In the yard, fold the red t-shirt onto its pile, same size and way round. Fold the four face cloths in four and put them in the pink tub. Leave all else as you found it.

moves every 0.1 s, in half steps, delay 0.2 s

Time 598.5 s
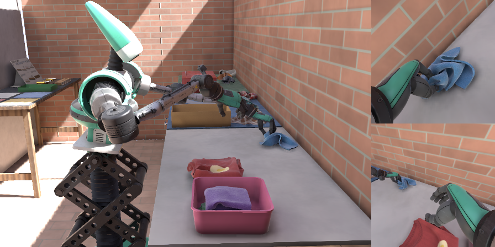C515 R541582589507584554599486509040t515519624i521574625m504575625r487575621l472577609e449570509 L604640700526596492408528528006t515467625i521446627m509446627r487452622l472451609e487586715

L496508502
L496508502501500502500
hold
hold
hold
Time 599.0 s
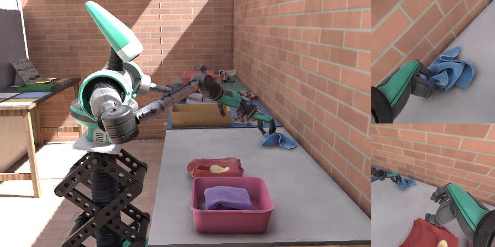C515 R540582589507584554599486509040t515519624i521574625m504575625r487575621l472577609e449570509 L604640700526596492408527528006t515467625i521446627m509446627r487452622l472451609e487587715

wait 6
L496494500
L495478498
L495460498e493480532
L494446496
L493440495499500498500
L491438491
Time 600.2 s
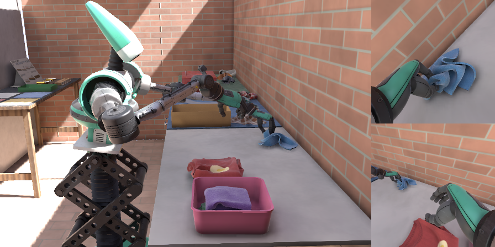C515 R541582589507584554599486509040t515519624i521574625m504575625r487575621l472577609e449570509 L603636700525596492408526529006t515467625i521446626m509446627r487452622l472451609e486585719

L489438492
L488438493499500498500
L489438492
L486440489
L485440487497498499500
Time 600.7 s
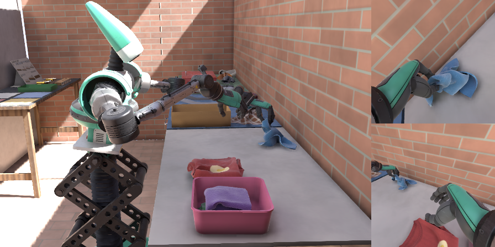C515 R541582589507584554599486509040t515519624i521574625m504575625r487575621l472577609e449570509 L601621698527596492408528528006t515467625i521446627m509446627r487452622l472451609e483579727

L485440487e492474520
L485440487499498498500
L483440488
L480440485499498498500
L480440485499496498500
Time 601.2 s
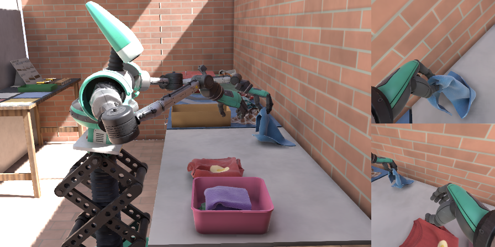C515 R541582589507584554599486509040t515519624i521574625m504575625r487575621l472577609e449570509 L597605695528596492408529527006t515467625i521446627m509446627r487452622l472451609e481573732

L479442484
L479444484500498500500t505459480
L479444484500496500500
L479444484499496498500
L476444483e495478507
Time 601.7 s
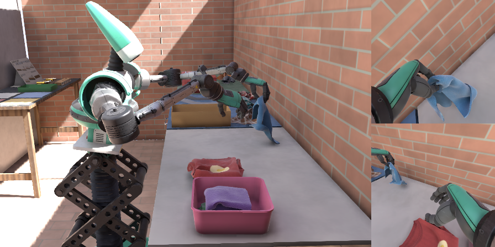C515 R541582589507584554599486509040t515519624i521574625m504575625r487575621l472577609e449570509 L592590691530595492408531525006t515467625i521446627m509445627r487452622l472451609e479569735

L474446484499498498500e495478507
L472446483499496498500e493476508
L471448481499496498500
L470446479
L468448480499496498500
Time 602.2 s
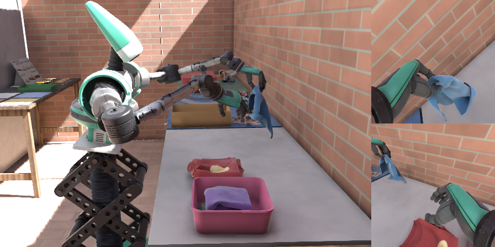C515 R541582589507584554599486509040t515519624i521574625m504575625r487575621l472577609e449570509 L585576687532595493408532521006t515467625i521446627m509445628r487452622l472451609e478563737

L465448479
L463452478499496498500
L463454478502496499500
L463456478502496499500
L462458476500498500500
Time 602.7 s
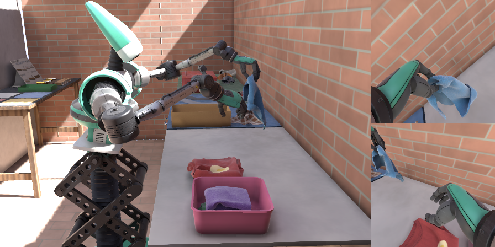C515 R541582589507584554599486509040t515519624i521574625m504575625r487575621l472577609e449570509 L577563682534594493408534518006t514466625i521446627m509445628r487452622l472451609e476559738

L461464475498498501500
L456466473500496500500
L454468474
L456470474500498500500e497478499
L463476478
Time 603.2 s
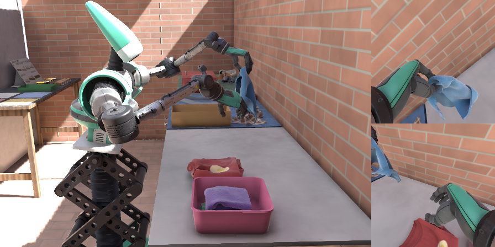C515 R541582589507584554599486509040t515519624i521574625m504575625r487575621l472577609e449570509 L567553675534594494407535515006t514466625i521446627m509445628r487452622l472451609e476555738

L470482484501498502500
L476488487
L487492491
hold
hold
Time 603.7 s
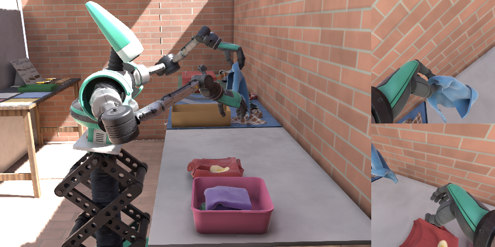C515 R541582589507584554599486509040t515519624i521574625m504575625r487575621l472577609e449570509 L557548670534594495407534514006t514466625i521446627m509445628r487452622l472451609e475551738

hold
hold
hold
hold
hold
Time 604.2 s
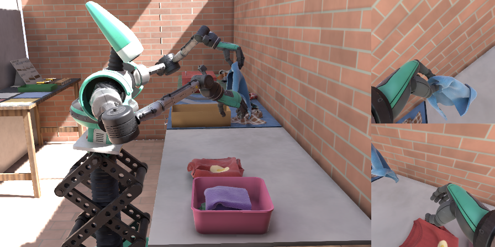C515 R541582589507584554599486509040t515519624i521574625m504575625r487575621l472577609e449570509 L557547670534594495407534514006t514466625i521446627m509445628r487452622l472451609e476551738

hold
hold
hold
hold
hold
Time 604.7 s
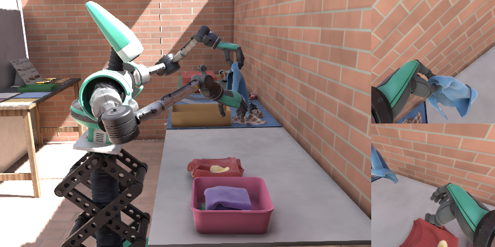C515 R541582589507584554599486509040t515519624i521574625m504575625r487575621l472577609e449570509 L557547670534594495407534514006t514466625i521446627m509445628r487452622l472451609e476551738

hold
hold
hold
hold
hold
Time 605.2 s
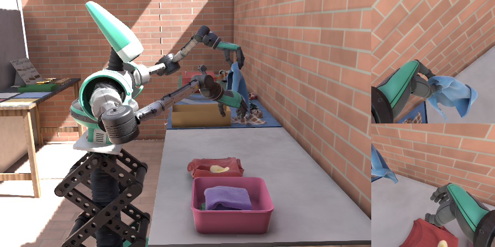C515 R541582589507584554599486509040t515519624i521574625m504575625r487575621l472577609e449570509 L557547670534594495407534514006t514466625i521446627m509445628r487452622l472451609e476551738

hold
hold
hold
hold
hold
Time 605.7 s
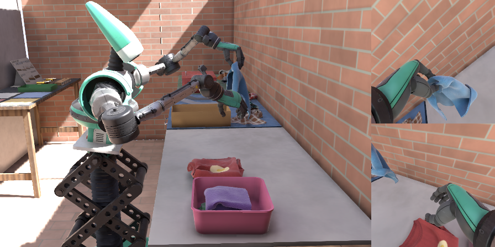C515 R541582589507584554599486509040t515519624i521574625m504575625r487575621l472577609e449570509 L557547670534594495407534514006t514466625i521446627m509445628r487452622l472451609e476551738

hold
hold
hold
hold
hold
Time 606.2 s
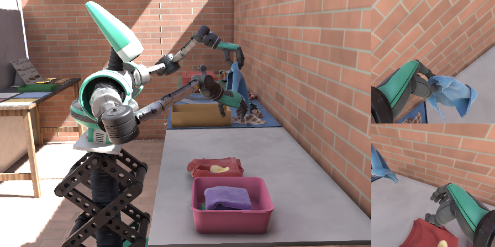C515 R541582589507584554599486509040t515519624i521574625m504575625r487575621l472577609e449570509 L557547670534594495407534514006t514466625i521446627m509445628r487452622l472451609e476551738

hold
hold
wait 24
R497496512505504502500t500501500r500497500l500498500 L501500502499494498500
R497492526510506502500t500506499i500497500m500499500 L504500503499490498500
R495488540512508503500t500502500i500498500r500498500 L507498505499486498500
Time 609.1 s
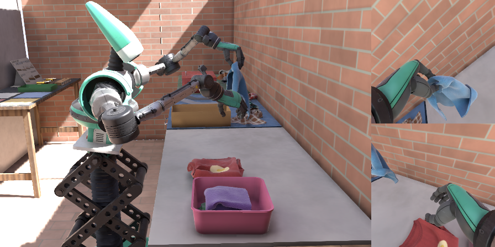C515 R541582589507584554599486509040t515519624i521574625m504575625r487575621l472577609e449570509 L557547670534594495407534514006t514466625i521446627m509445628r487452622l472451609e476551738

R494486547516510506500t500505499i500497499l500499500 L508498507500484500500
R494486552519512506500t501511498i500494499m500497500 L508500507500480500500
R493486554520512504500t499500500i500499500m500501500 L507500505501480497500
R494486556521512503500t499495501i500502501m500499501e524506513 L509498505501480497500
R494488556521512503500i500504501 L510498506501480497500
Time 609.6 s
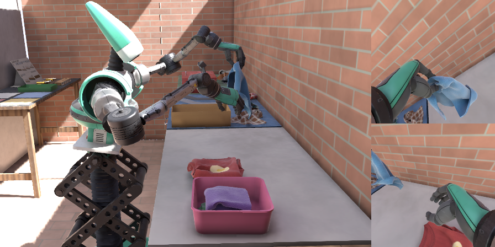C515 R540579600509577563599489499031t516526623i521570625m504573625r487573621l473575609e454572511 L559547671535594499406535501006t514466625i521447626m510445628r487452622l472451609e477550736

R494488556521512503500 L510498506500480500500
R496490555521514501500 L508500507500480500500
R496490555519514502500 L510500506502480499500
R496492555519514502500 L510500506501480497500
R498492555521514501500 L509498505501480497500
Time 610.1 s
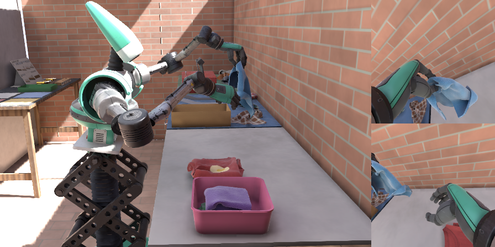C515 R539576615515564575599493486036t514521624i521572626m504572626r487573621l473575609e461575515 L561547673535593505408536485006t512466625i521447626m510445628r487451622l472451609e480548732

R498494555522514500500 L508498507501480497500
R498494555521512498500e534526537 L508498507502480499500
R498494556520512499500e535526541 L508500507500480500500
R500494555520514499500e538528546 L509498505500480500500
R500496555520514499500 L509500505501482497500e508486480
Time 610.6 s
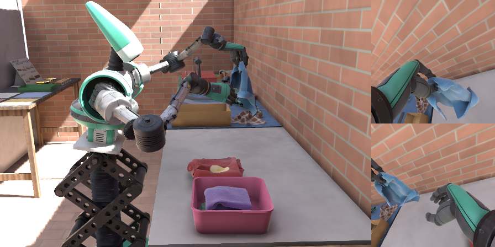C515 R538574629524550583596498474036t514521624i521572626m504572626r487573621l473575609e470582524 L564547675535593512413537469005t511466624i521447626m510445628r487451622l472451609e483547728

R500496555521514497500 L510500506501482497500
R500494555521514497500 L508496507501480497500
R499496554521516497500 L508500507502480499500
R501496553518516496500 L510500506502480499500
R502498555518514496500e523530566 L512500505500482500500
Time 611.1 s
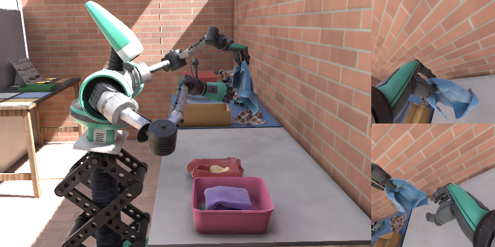C515 R539572644535535587593502462036t514521624i521572626m504572626r487573621l473575609e479590537 L566547677534592518420538454005t510466624i521448626m510444628r487450622l472451609e485544723

R504498554520514495500e519526566 L509500505500482500500
R504500549518514496500e515524562 L507498505502484499500
R501498544515512495500 L504496505502484499500
R501500533512508497500 L504498505502488499500
R502500523508506498500 L504500503502492499500
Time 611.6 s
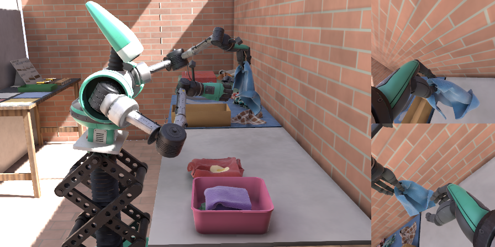C515 R541571658548519586587506451036t514521624i521572626m504572626r487573621l473575609e484598554 L569547679530592524428539442005t509466624i521448626m510444628r487450623l472451609e487543717

R502502513504504498500
R498500505502502499500 L500498500500498500500r502507497
hold
hold
R500498500 Lr501506497
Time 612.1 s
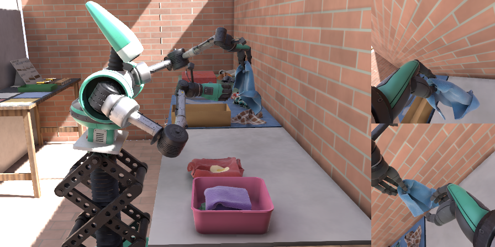C515 R541571663552512584584507447036t514521624i521572626m504572626r487573621l473575609e485601561 L569547680529592527432539438005t509466624i521449626m510444628r487450623l472451609e488542714

L500500500
R500498500
Lr501506497
hold
hold
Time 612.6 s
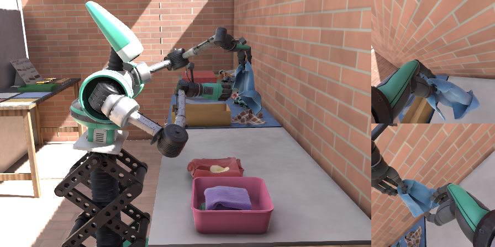C515 R541571663552512584584507447036t514521624i521572626m504572626r487573621l473575609e485600562 L569547680529592527432539438005t509466624i521449626m510444628r487451622l472451609e488542714

hold
hold
hold
hold
hold
hold
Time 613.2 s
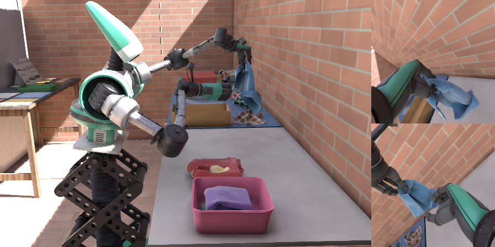C515 R541571663552512584584507447036t514521624i521572626m504572626r487573621l473575609e485600561 L569547680529592527432539438005t509466624i521449626m510444628r487451622l472451609e488542714

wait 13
R505500506t501502500i500498500m500497500r500499500l500499500
R511500513500498500500t501504499m500498499r500496500l500495500
R515500522501496502500t501514497i500492498m500496498r500496500
R519500524t500501500i500499500m500499500l500497500
R520502528501496502500t500508499i500495499m500497500e510490520
R521504530501496502500t500496502i500501501m500500501e510490520
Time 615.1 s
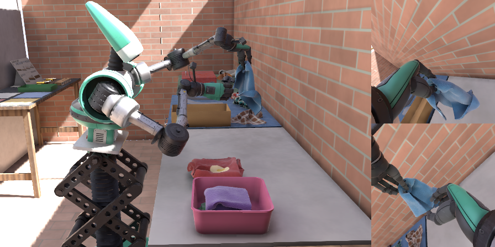C515 R544571667551512585585508448024t515529623i521567625m504569624r487569621l473571609e485600563 L569547680529592527432539438005t509466624i521449626m510444628r487451622l472451609e488542714

R521502530502496504500t500504500i500497500m500499500e508492521
R520502528502496504500t500496501i500502500e507494523
R520502528501496502500i500501500e507494523
R519504531501496502500e507494523
R519502531502496504500
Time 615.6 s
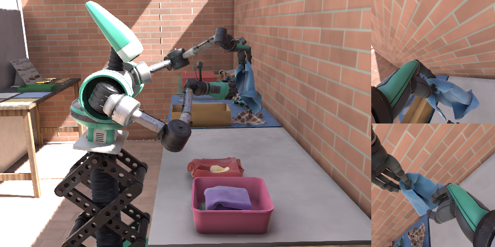C515 R549572674547512587587511451023t515529624i521566625m504568625r487569621l473570609e488598569 L569547680529592527432539438005t509466624i521449626m510444628r487451622l472451609e488542714

R519502531502496504500t500499500
R516502528501496502500
R514502524501496502500
R510502520501496502500
R507500514
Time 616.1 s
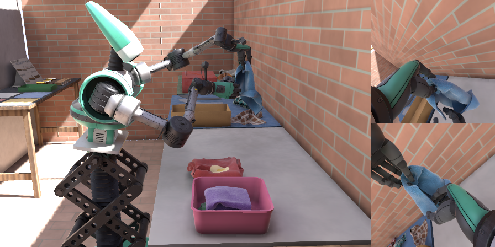C515 R554573682544512589588513455027t515526624i521568625m504568625r487569621l473570609e489597576 L569547680529592527432539438005t509466624i521449626m510444628r487451622l472451609e488542714

hold
R501498502
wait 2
Rt500502500i500498500m500498500r500498500l500497500
Rt500505500i500496500m500495500r500495500l500495500
Ri500496500l500495500
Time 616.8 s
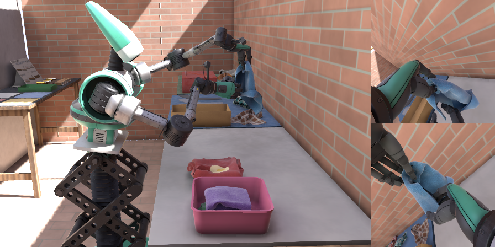C515 R555573685542512590589514456027t515526624i521567625m504568625r487569621l473570609e489596579 L569547680529592527432539438005t509466624i521449626m510444628r487451622l472451609e488542714

Rt500504500i500496500m500495500r500495500l500495500
Rt500504500i500495500m500495500r500495500l500495500
Rt500504500m500495500r500495500l500495500
Rt500504500i500495500m500495500r500495500l500494500
Rt500504500i500495500m500495500r500495500l500495500
